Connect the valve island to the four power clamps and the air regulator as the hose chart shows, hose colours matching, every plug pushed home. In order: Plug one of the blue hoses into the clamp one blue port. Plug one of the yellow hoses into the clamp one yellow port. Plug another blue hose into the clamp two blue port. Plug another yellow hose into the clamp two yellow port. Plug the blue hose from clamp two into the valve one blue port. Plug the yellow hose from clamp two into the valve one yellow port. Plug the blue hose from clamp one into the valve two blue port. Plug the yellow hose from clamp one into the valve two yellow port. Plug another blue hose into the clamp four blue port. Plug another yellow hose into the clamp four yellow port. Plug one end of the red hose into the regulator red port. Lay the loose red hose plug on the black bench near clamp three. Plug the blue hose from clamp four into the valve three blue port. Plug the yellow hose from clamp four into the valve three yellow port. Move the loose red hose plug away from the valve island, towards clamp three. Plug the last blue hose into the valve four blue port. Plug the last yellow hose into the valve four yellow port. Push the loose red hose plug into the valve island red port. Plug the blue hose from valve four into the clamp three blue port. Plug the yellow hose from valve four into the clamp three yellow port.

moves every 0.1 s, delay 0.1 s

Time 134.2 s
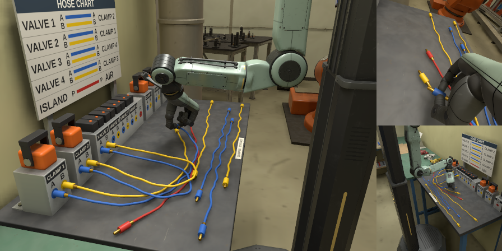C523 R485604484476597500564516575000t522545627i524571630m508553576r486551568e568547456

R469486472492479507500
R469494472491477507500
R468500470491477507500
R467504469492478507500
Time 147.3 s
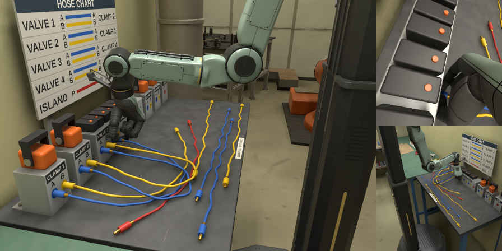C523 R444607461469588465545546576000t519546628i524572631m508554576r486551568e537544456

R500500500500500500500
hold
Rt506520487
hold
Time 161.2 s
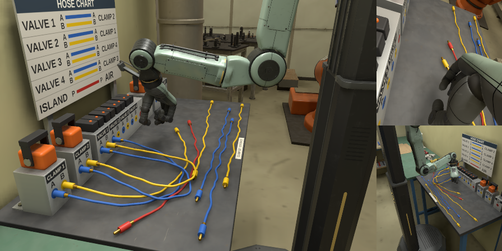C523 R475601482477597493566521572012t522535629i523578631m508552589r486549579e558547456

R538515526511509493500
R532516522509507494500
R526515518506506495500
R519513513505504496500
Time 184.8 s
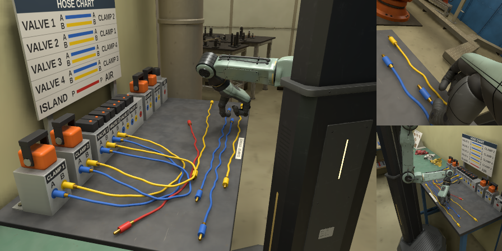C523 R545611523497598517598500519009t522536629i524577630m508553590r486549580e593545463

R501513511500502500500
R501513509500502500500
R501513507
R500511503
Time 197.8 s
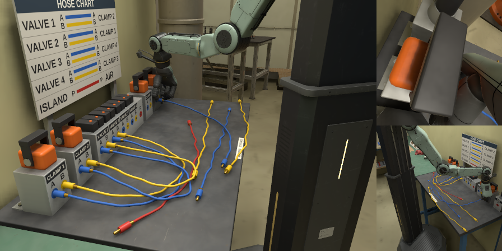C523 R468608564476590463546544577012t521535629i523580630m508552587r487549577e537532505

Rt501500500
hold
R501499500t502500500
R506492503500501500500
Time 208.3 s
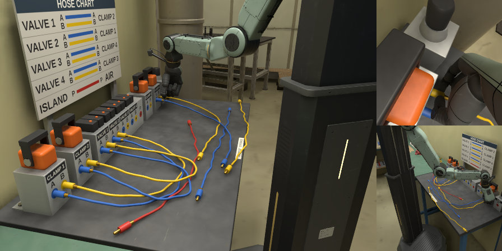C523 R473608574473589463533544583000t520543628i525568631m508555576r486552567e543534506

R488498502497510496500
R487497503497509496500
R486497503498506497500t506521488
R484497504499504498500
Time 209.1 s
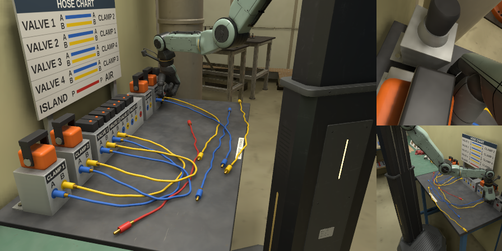C523 R470608574473589463547546576000t515544627i525568631m508555576r486552567e535529511

R497498501
R504500499
R504500499
R503500499t508519489i504480487
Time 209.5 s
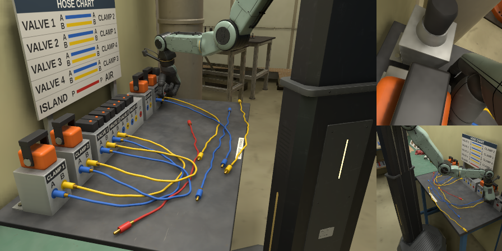C523 R471608574473589463546545576000t517543627i525568630m508555576r486552567e537530510

Rt507517491i503482489m500500499
R503500499
Rt507520489i504480487
Rt507521488i504479486
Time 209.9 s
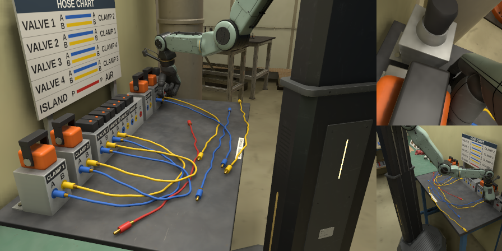C523 R471608574473589463546545576000t517543628i525568631m508555575r486552567e537530510

R501500500m500500501
hold
hold
hold
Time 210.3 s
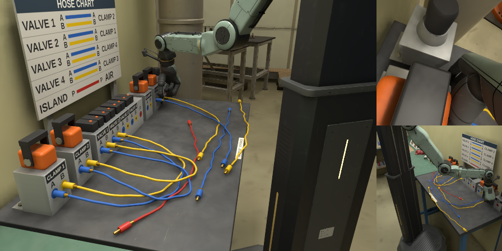C523 R471608574474589463546545576000t517543627i524568630m508555576r486552567e537530510

Rt506518490i504482489
Rt503508497i502492496
R501499499500500500500t500499500i500499500
Ri500501500
R501500499t500499500
Ri500501499
Rt501498499i500502499
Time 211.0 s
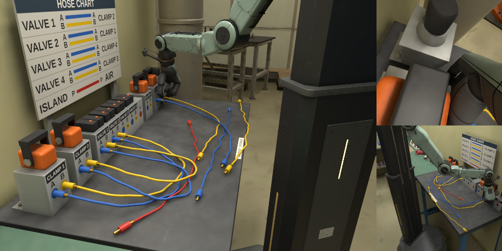C523 R471608574474589463546545576003t517541628i524570631m508555576r486552567e537530510

Rt502494501i499507499m500499503r500499502
Rt504491501i499509500m500498508r500498506
Rt504495501i499507500m500498509
Rt503499500i500502500m500499509r500499506
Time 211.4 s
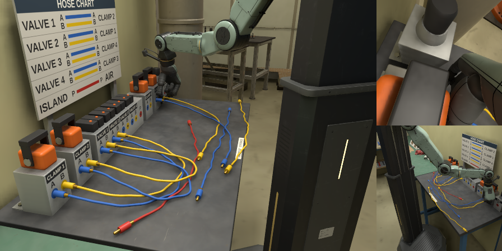C523 R471608573474589463546545576012t520534629i524578630m508553581r486551571e537530510

Rr500499506
Rt501501500i500499500m500500504r500499506
Rr500499504
Rr500499502
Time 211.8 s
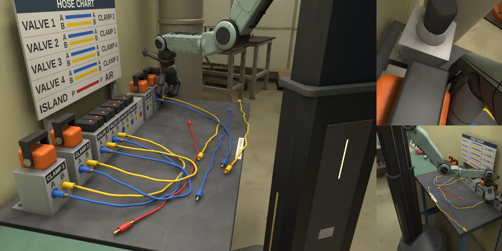C523 R471608573473589463546545576012t522534629i524578630m508552589r487549579e537530510

Rt501500500
R505494502500501500500
R511486504
R515485494502503499500
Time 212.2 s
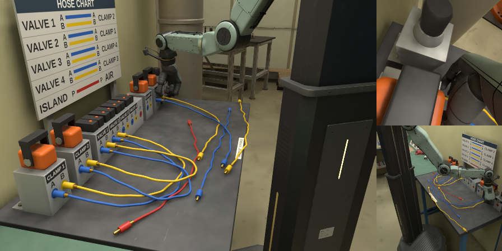C523 R474604574473589464547545576012t522535628i523578630m508552589r487548579e539531509

R519488479505506498500
R521492464507508497500
R523495454509510496500
R524497450510511495500
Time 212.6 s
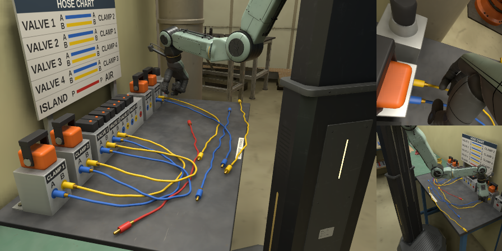C523 R484601558473594480559533574012t522535628i523578630m508552589r487548579e550540494

R524499449510512495500
R525502450510513494500
R525505450509513493500
R524508451509512493500
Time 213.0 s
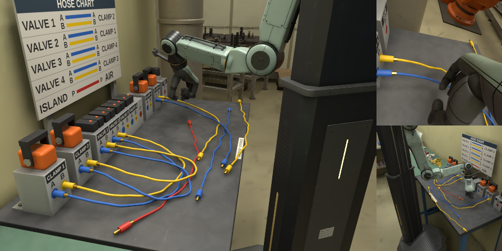C523 R494601540479598497573518566012t522535628i523578630m508552589r487548579e563546479

R522512452508511494500
R519514457507510495500
R517515464505508495500
R514514472503506495500
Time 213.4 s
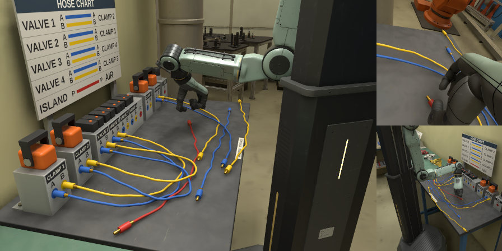C523 R504607520488598513584503554012t522535628i523578630m508552589r487548579e570547473

R510511480502504497500
R506507488501502498500
hold
hold
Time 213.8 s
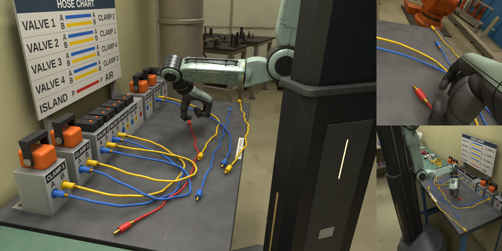C523 R506610516491598515586500552012t522535628i523578630m508552589r487548579e571547472

R500500500
hold
R497504504
R494509509500501500500
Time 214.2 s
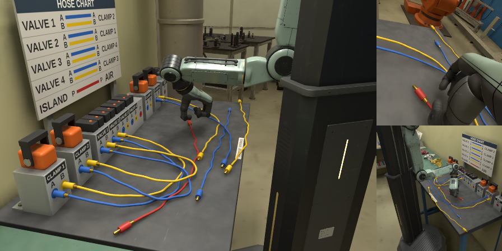C523 R505611517491598515586500552012t522535628i523578630m508552589r487548579e571547472

R492512512
R491513512
R494514509
R497512505
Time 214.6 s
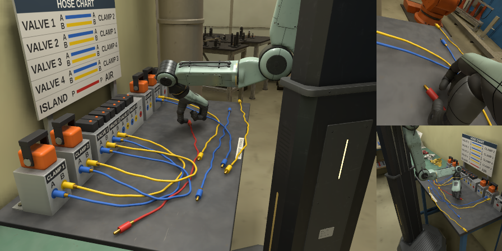C523 R502616521491599515586500551012t522535628i523578630m508552589r487548579e565546474

R499510502
R500510500
R500506500
Rt500500501
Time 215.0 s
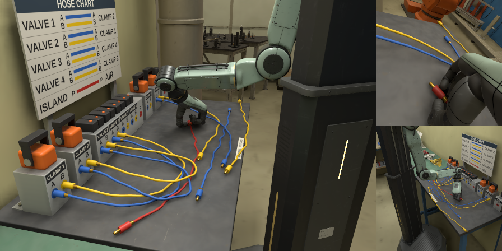C523 R502620522491598515586500551011t522535628i524578630m508552589r487548579e564546474

R500504500499500500500t500504501i500496501
hold
Ri500496501
Ri501496501
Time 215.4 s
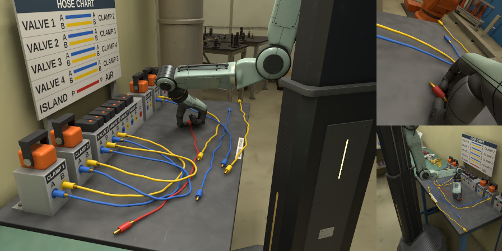C523 R502619522491599515586500551006t523538628i524574630m508552589r487548579e564546474

Rt500501501i501496501
Rt500499501i500499501
Rt500504498i500495498m500500499r500500499
Rt501513494i502488493m500500497r500500497
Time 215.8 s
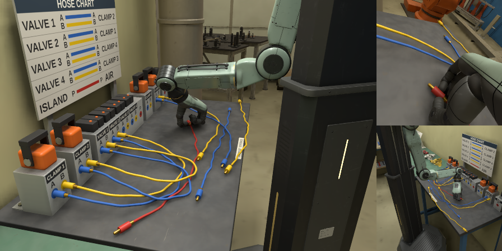C523 R502620522491598515586500551004t523539628i524572630m508552589r487548579e564546474

Rt503521489i504481488m500500496r500500496
Rt502519491i503483491m500500496
Rt503519491i504482491m500500496r500500497
Rm500500496r500500497
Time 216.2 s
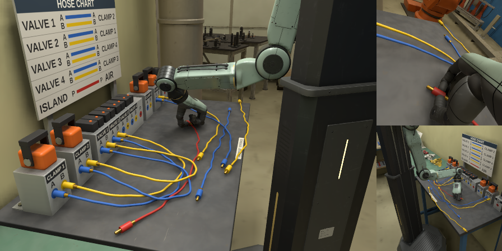C523 R502620522491599515586500551000t522542626i525569628m508552583r487549574e564546474

R501502500m500500496r500500497
Rt504519491m500500496r500501497
Rm500500496r500501497
R501495501
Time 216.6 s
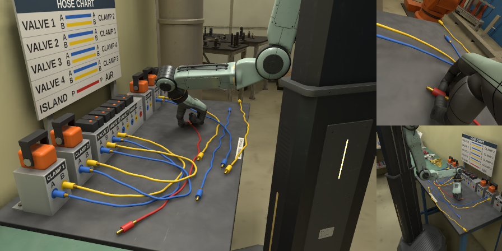C523 R502620522491599514586500551000t521542626i525569629m508552578r487549571e564546474

R502485504501501500500i504482490m500501497r500501497
R505477514503502502500t504516492i503484491
R508474524504503503500t504512495i503488494m500501498r500501497
R511471533506504504500i502487493m500501498r500501498
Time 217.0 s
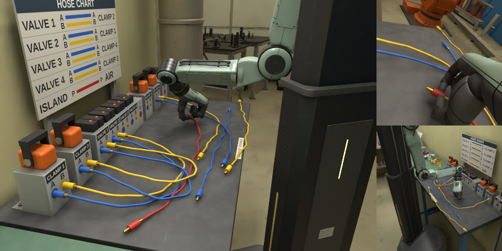C523 R504611528489598518587501548000t521542627i527569630m508553576r487550568e567546474

R512468539508504505500t504515493i501485491m500501499r500502499
R513466541508505505500t504517491i502483489
R513465541508505505500t504520489i504482488
R512464542509505504500t504520490
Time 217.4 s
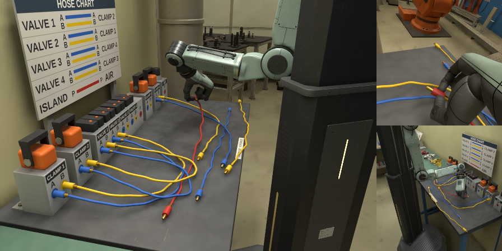C523 R510594549482594531591504542000t522542627i525569629m508554575r486552567e570546475

R512464542509505504500t504522489i504480488m500500501
R512464542509505505500
R513464542509505505500
R513464541508505505500
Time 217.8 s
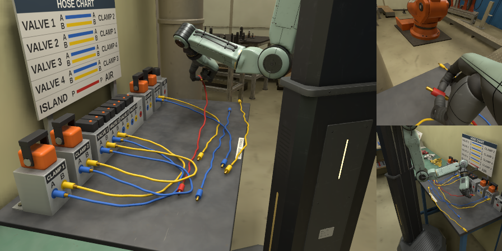C523 R515579566479588541593506536000t521543627i525569630m508554576r486552567e568546478

R512464541508505505500
R512464541509506505500
R511464541509506505500t506520490i504479487
R510467537508505504500
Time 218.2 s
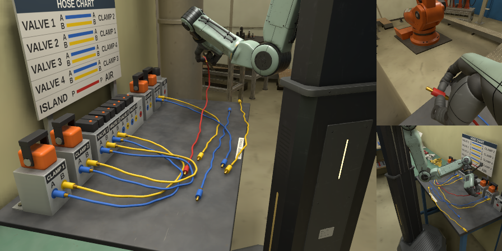C523 R520563584475581553595510529000t521543627i525569630m508554576r486552567e564545485

R510471532507504503500
R508477526506503503500
R506483519504502503500t505519491i504481489
R502496510501498502500i504481488
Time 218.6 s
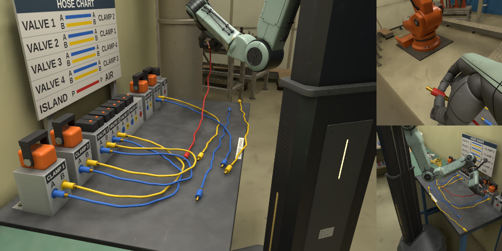C523 R524552597474575560596512526000t522543627i524569630m508554576r486552567e560543491

R497510501498493501500t504515493i503484491m500500499
R494521496495488502500t503511495i502488493m500500498r500500499
R492529494493484503500m500500499
R491533493492481503500t504513494i501485491r499500500
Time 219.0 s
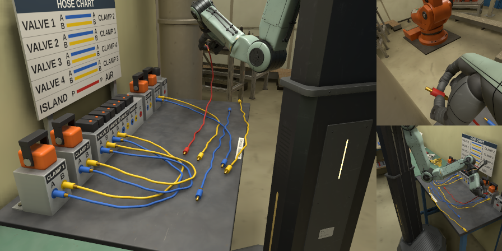C523 R520563595460579547588519543000t522542628i524569630m508554574r486552566e565545488

R491536492491480503500t505517492i504484490m500500501r500500501
R490537492490479502500t505519491i504482489
R490536493490478501500t505521489i505480487
R490536493489478501500t505522488
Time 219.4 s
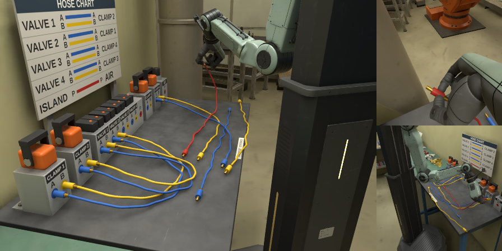C523 R516577591448582523572528563000t523543628i524569630m508554575r486552567e569546485

R490536493489478501500
R490534494491480500500
R491531494492483499500
R493525495493486499500
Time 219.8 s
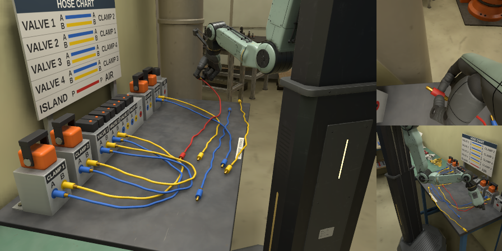C523 R511592587446584494551538577000t523543627i524569630m508554575r486552567e569545488

R495518497495490500500
R497509498497495500500
hold
Rt504518491i504482488
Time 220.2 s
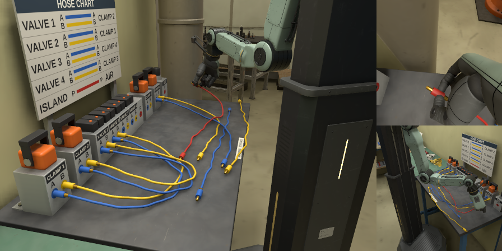C523 R510597586447583485543542580000t523543627i524569630m508554575r486552567e568544491

Rt504514494i503485491m500500499r500500499
R501501500t503510496i502489494m500501498
Rt503509497i501490494m500500499 B505500501
B512500501
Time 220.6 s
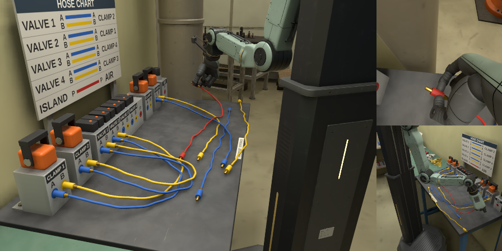C523 R510597586447583485543542580001t523542628i525569630m508555574r486552566e568545491

B515500500
B510500500
hold
Ri502490495m500500501r500500501
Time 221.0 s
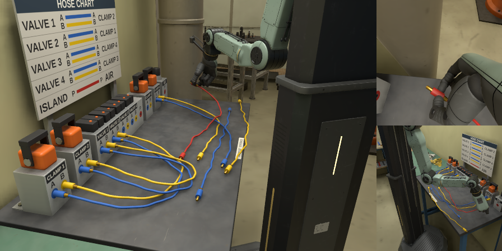C523 R508598592447583484543542579001t523542629i524569630m508554574r486552566e566545495

R501497496501500500500
hold
hold
hold
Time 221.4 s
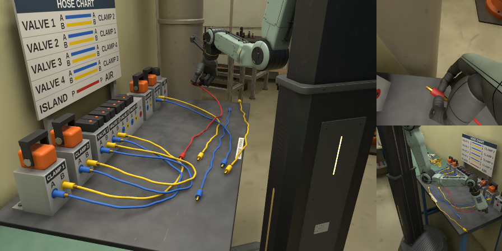C523 R508598591447584485543542580001t523542629i525569630m508554575r486552567e567545495

hold
R493502500500496500500
R484506501500492500500
R475508504500487500500t503511495i502489494
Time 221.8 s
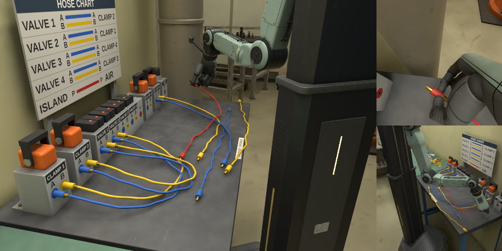C523 R504600591449584480536542583001t523542629i525569630m508554575r486552567e565544497

R470508507500483500500t503514493i502487492
R471511506500483500500t503516492i503485491
R475513504500486500500t503518490i504483489
R482513502500491500500t503520489i504481488
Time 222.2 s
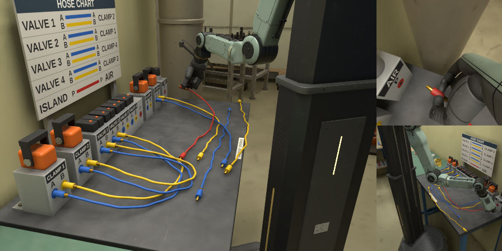C523 R492605593455584469516542589000t524542628i524569630m508554575r486552567e559541506

R488510502501495500500t504522488i505479487
R494506501
hold
R500500500500500501500t503518491i504483490
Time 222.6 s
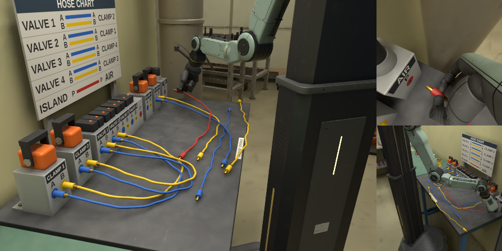C523 R489607593456584468513542590000t524542628i524568630m508554575r486552567e557540509

Rt503514493i503487492m500501499r500500498
Rt502510496i502490495
Ri502491495m500500499r500500499
R500500500500500499500t502510496i501490494m500499501r500500501
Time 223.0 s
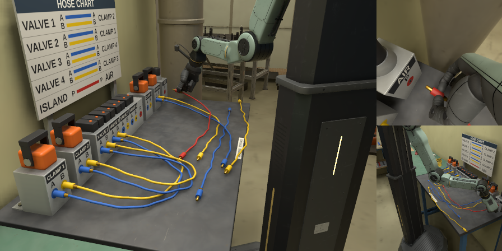C523 R489607593456584468513542590001t524542628i525569630m508555574r486552565e557540509

R495502501499498495500
R488503502498496490500
R485503503498496488500t502512494i502488493
R486504503498496488500t502515493i502486492
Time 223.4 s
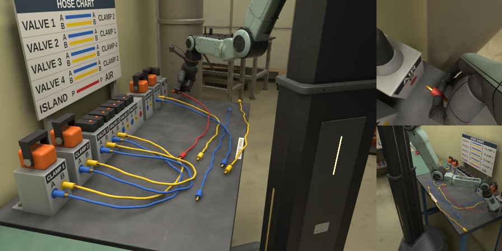C523 R485609594470588463514542589001t524542628i525569630m508554575r486552567e551536515

R492502502499498492500t502517491i503484490r500499501
R497499501t503519490i504482489
hold
R501499500t502515493i503486492m500500499r500501499
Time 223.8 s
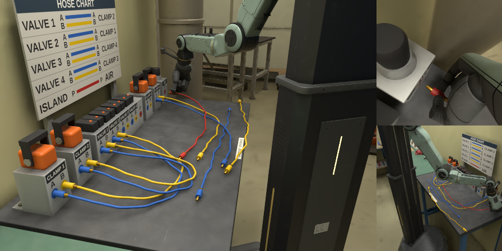C523 R484609594474589462516542589000t524542628i524569630m508554575r486551567e547533518

Rt502511495i502490494
Rt502509496i502491495
hold
R500499500500499500500
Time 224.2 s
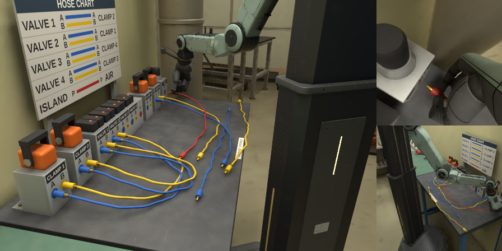C523 R484609594474589463515542589001t524542628i525569630m508554574r486553566e547533518

R499498501500497499500
R499497501500495499500
R499498501
Rt501510496m500500501r500499501
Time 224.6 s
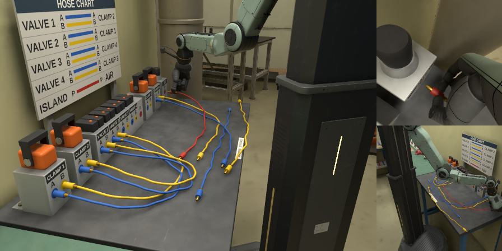C523 R484608595477589461511542590001t524542628i525569630m508554574r486553566e546533519

hold
hold
hold
hold
R498500500500499499500
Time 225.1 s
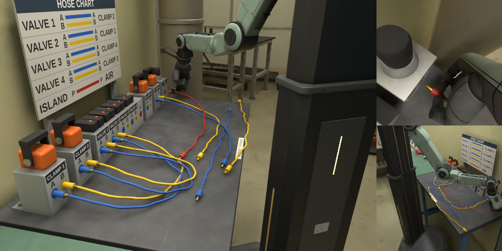C523 R484608595477589461511542590001t524542629i525569630m508554575r487552567e546533519

R495500501499499498500
R494500501499499498500
R495500501
R496500501
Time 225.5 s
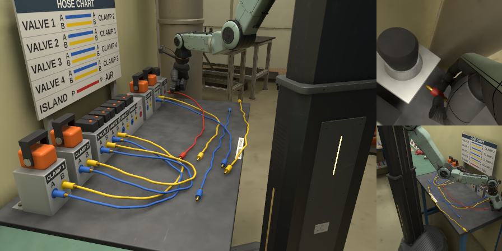C523 R482608595480589460511543590001t524542629i525569630m508554575r487552567e544531521

R496499501
R496499501
R496500501
hold
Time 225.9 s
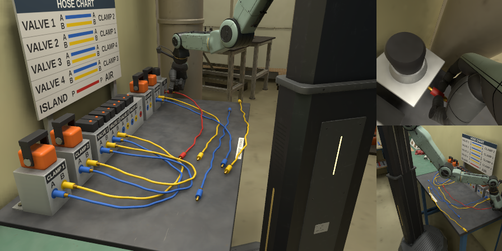C523 R480608595480589460511543590001t524542629i525569630m508554575r487552567e542530522

hold
Rt502512494i502488493
Rt502515493i502486492
R498500500500501500500t502518490i503483489
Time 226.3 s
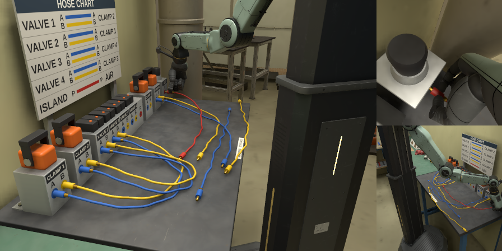C523 R480608596479589460511543590001t524542628i525569630m508554575r487552567e542530522

R496500501499506497500t502518491i503484490
R493499502498510495500i504483490
R491499502498512494500t503519490i503481488
R489498501497513494500t505521488i503479486
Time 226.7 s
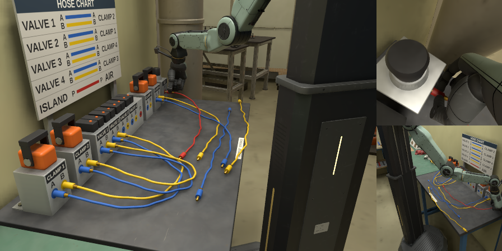C523 R479608596479589460523544587000t521543628i525569630m508554575r487552567e538526524

R490498501497513494500i505479486
R488498503498512494500
R486499504498509496500
R485498505499506497500t506520488
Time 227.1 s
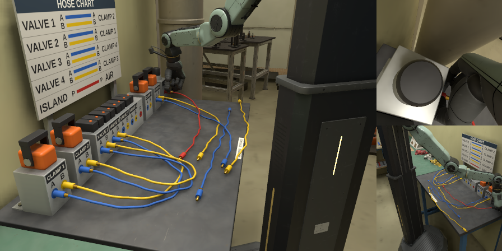C523 R477608596479590461543545579000t519543627i524569630m508554575r487552567e531519530

R488498504
hold
hold
R498499501
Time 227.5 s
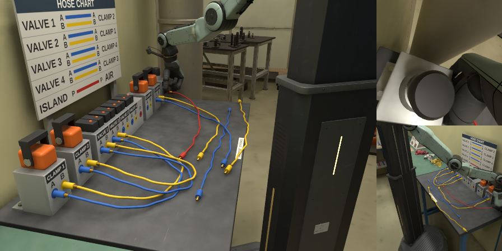C523 R476608596479590461547544576000t516544627i524569630m508554575r487552567e529517531

R504500499
R505500499
hold
hold
